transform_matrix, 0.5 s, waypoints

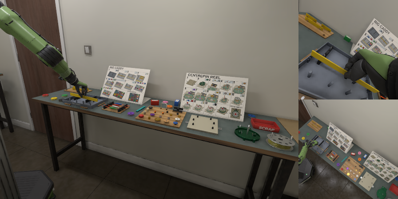R 334 -462 64, 8 -5 -100, 82 -56 9, 0, tips 15 39 124, 24 52 125, 7 54 125, -10 43 56. Base. Camera -923 -806 455, 94 -14 -32, -14 -99 3
matrix: 0.562 0.824 0.079 0.334 0.827 -0.560 -0.048 -0.462 0.005 0.092 -0.996 0.064; gripper: 0.000; thumb: 0.015 0.039 0.124; index: 0.024 0.052 0.125; middle: 0.007 0.054 0.125; ring: -0.010 0.043 0.056
base: 0.000 0.000 0.000

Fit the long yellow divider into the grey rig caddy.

matrix: 0.538 0.839 0.082 0.339 0.843 -0.536 -0.048 -0.457 0.004 0.095 -0.996 0.054; thumb: 0.017 0.051 0.121; index: 0.022 0.046 0.123; middle: 0.006 0.048 0.122
